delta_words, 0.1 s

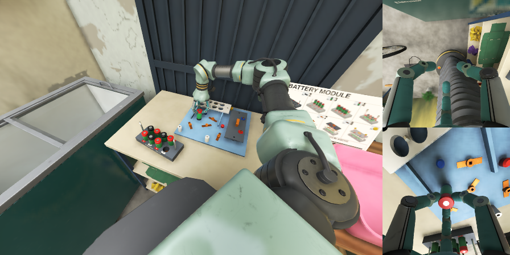R 52 493 596, -2 100 -2, 12 -1 -99, 25, tips 0 -21 145, 18 10 144, -18 11 145. L -478 328 19, 2 100 2, -5 -2 100, 48, tips 0 32 147, 28 -16 147, -28 -16 147. Base. Head -37 47. Camera 1392, 0 73 68, 100 0 0

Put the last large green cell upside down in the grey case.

R left 16 up 20 near 27 tipnear 6 tipleft 8 close 15t500519491i478487486m523487486 L right 34 away 29 tipaway 6 tipright 8 open 1t500500500i500500500m500500500 B500500500 E501500
